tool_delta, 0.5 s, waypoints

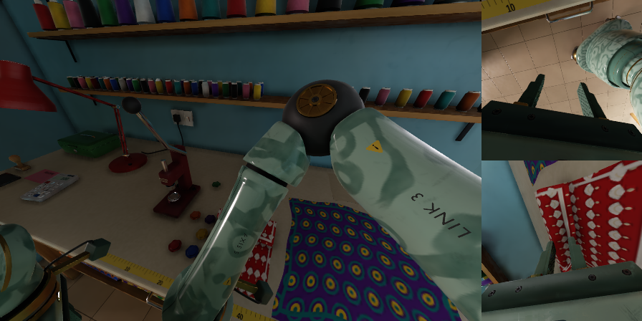R -4 389 253, 25 53 81, -16 85 -50, 24. L -277 393 68, 1 100 -7, 73 -6 -68, 59. Base. Head -12 32. Camera 592, 0 53 85, 100 0 0

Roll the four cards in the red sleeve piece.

R500487490470501501504 L500500500 B500500500
